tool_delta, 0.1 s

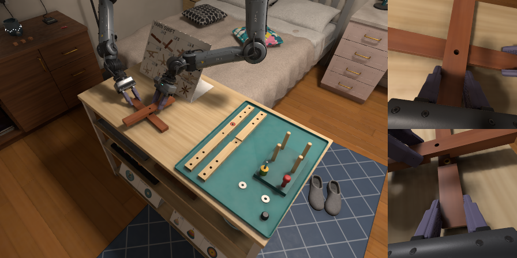R -301 805 933, 50 67 -55, -74 0 -67, 39. L -178 780 883, -44 83 -35, -67 -5 74, 39. Base. Camera 825, 0 74 68, 100 0 0

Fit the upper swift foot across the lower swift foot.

R500500500500500500490 L494509503498501499490 B500500500
